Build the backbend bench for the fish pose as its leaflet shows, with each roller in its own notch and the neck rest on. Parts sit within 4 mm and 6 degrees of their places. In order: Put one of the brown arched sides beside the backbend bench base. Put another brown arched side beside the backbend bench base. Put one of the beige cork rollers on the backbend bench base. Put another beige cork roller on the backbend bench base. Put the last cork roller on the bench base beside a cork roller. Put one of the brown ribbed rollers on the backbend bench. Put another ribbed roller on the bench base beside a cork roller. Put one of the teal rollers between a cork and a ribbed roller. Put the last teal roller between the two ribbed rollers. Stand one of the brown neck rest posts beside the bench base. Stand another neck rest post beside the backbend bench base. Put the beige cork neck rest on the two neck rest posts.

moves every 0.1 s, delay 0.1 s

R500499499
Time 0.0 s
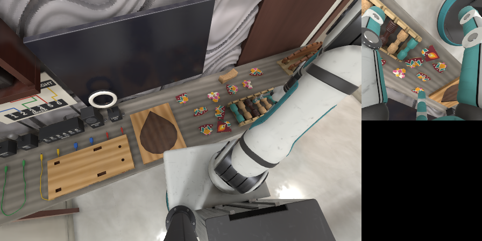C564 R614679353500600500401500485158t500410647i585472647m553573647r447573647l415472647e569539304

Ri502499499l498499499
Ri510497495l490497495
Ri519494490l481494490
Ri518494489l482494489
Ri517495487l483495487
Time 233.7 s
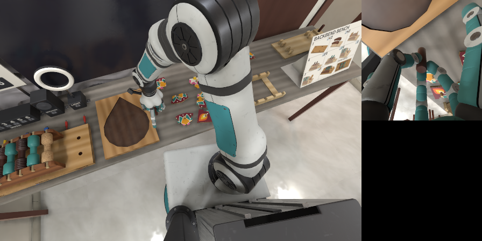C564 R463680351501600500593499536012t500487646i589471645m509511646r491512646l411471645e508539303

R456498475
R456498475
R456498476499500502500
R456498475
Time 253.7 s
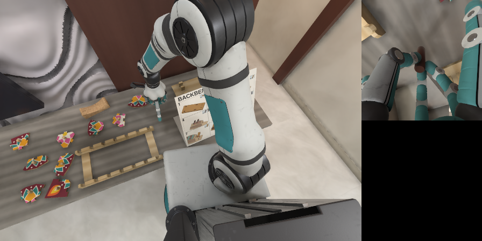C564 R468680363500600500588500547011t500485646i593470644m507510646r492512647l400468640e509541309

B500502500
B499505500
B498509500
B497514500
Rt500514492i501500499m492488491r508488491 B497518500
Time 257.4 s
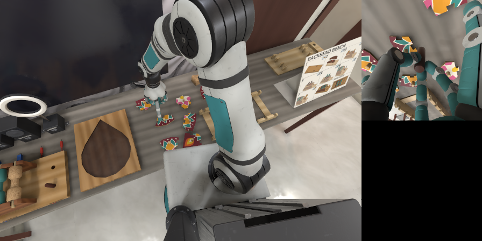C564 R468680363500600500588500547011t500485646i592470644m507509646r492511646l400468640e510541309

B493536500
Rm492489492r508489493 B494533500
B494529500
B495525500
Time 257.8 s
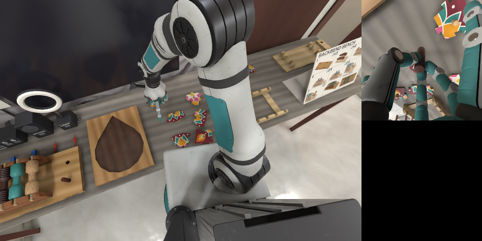C564 R468680363500600500588500547011t500485646i592470644m507509646r492511646l400468640e510541309

B496521500
B496518500
B497514500
B498510500
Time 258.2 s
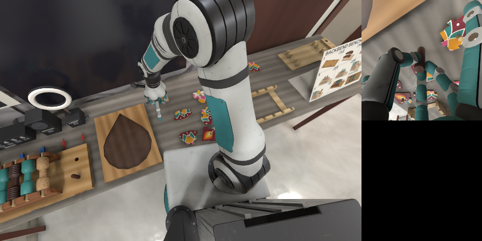C564 R468680363500600500588500547011t500485646i592470644m506509646r491511646l400468640e510541309

B499506500
hold
hold
R500499498
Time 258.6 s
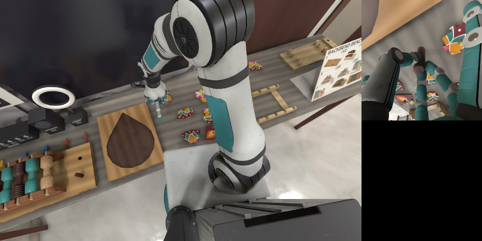C564 R468680363500600500588500547011t500485646i592470644m506509646r491511646l400468640e510541309

R494499494
R487499490
R477498483
R469498477500501500500
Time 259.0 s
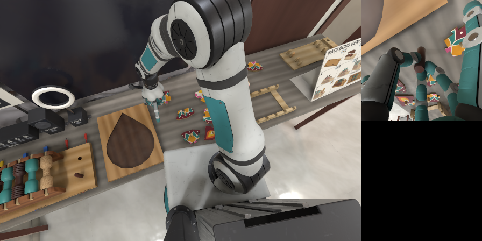C564 R465680361500600500588500547011t500485646i592470644m506509646r491511646l400468640e508541308

R463498473
R460498471499502501500
R459498469
R459498469499502501500
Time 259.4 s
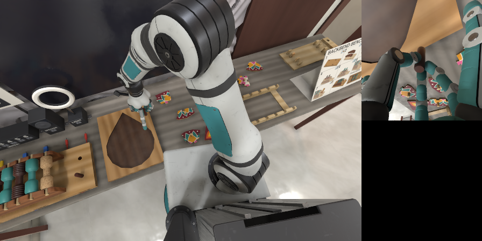C564 R449680350500600500589500545011t500485646i592470644m506509646r491511646l400468640e501542304

R459498470499502501500
R459499470499502501500
R459498470499502500500
R459498470499502500500
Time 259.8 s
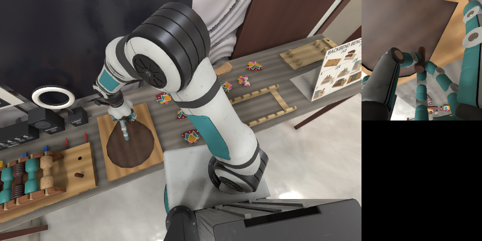C564 R430679337500600499591501542011t500485646i592470644m506509646r491511646l400468640e493545299

R459498470499502501500
R459498470499502501500
R459498470498502501500
R458498470
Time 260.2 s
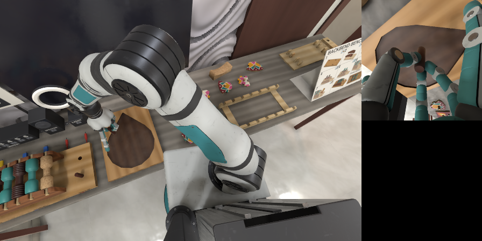C564 R411679324500600498592501539011t500485646i592470644m506509646r491511646l400468640e484550294

R458499470499501501500
R459499470499502501500
R460501471499502501500
R462502472
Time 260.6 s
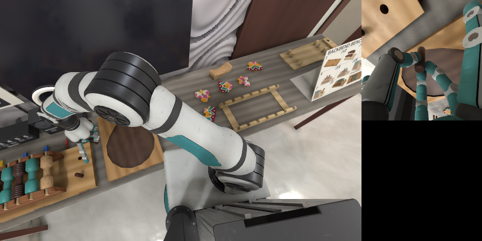C564 R393679311499600496593502537011t500485646i592470644m506509646r491511646l400468640e474558290

R466505475500501501500
R471506479
R479509483
R485511488
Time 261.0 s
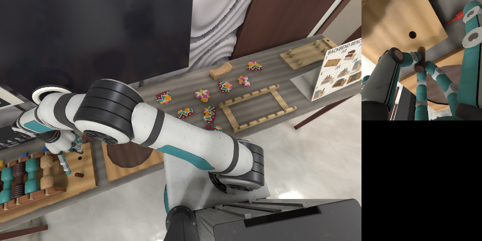C564 R377681300499600496593502535011t500485646i592470644m506509646r491511646l400468640e466569285

R492514494
R497516498
R500510499
hold
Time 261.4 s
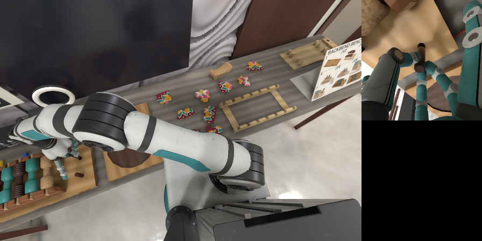C564 R372688297499600496593503536011t500485646i592470644m506509646r491511646l400468640e462575284

hold
R502499500
R502502500499501501500
R501503500
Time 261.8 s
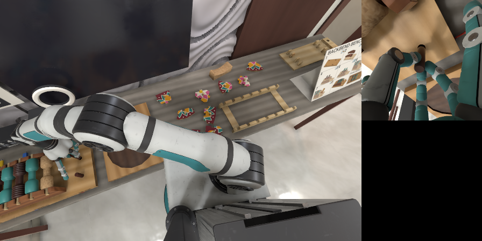C564 R372689297499600496593503536011t500485646i592470644m506509646r491511646l400468640e461575284

R501504499
R502504499
R502504500
R501504500
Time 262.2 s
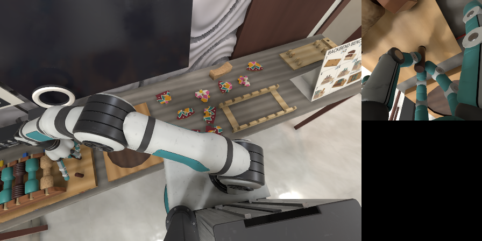C564 R373691297498600495594504535011t500485646i592470644m506509646r491511646l400468640e461576285

R501505500t499515491m493489492r509489492
R501505499
R501504499
R501504500
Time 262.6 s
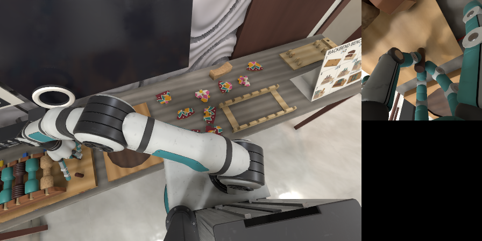C564 R372693297498600495594504535011t500485646i592470644m507509646r492512646l400468640e461578285

R501504500
R501504500
R501503499
R502502499
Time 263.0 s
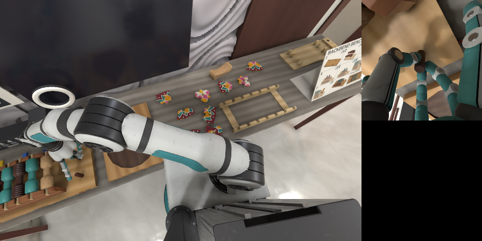C564 R372695297498600495594504535011t500485646i592470644m507509646r492512646l400468640e460579285

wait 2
R502501500t499510495m495493495r506493495
Rt500502499m499498499r501498499
Rt500499500m500501500r500501500
hold
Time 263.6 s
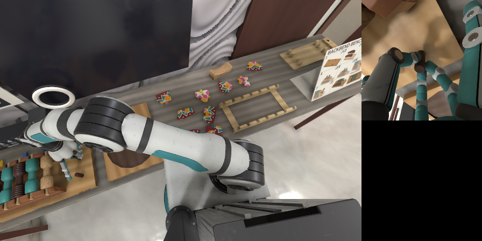C564 R372695297498600495594504535012t500484646i592470644m507510646r492512646l400468640e460579285

R502500500t500500499m501501500r500501500
Rt500500499r499500500
R502496499t500497500m502503500r497503500
R501492500t500492500i509497495m506508500r494506499l495498496
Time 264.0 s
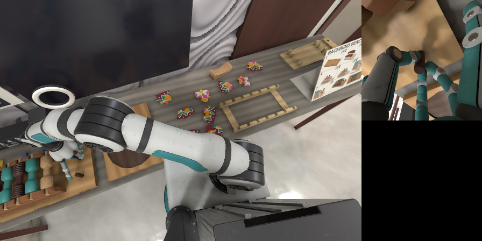C564 R372696297498600495594504535016t500482646i592470644m508511646r491514647l400468640e460579285

R501483500t500489500i513496492m508510500r494509500l491497493
R502475502t500488500i515495490m508511500r493510500l490497492
R508474505t500489501i511497491m508511501r493510501l493498494
R515479510t500489500i508498493m507511500r493509500l495498495
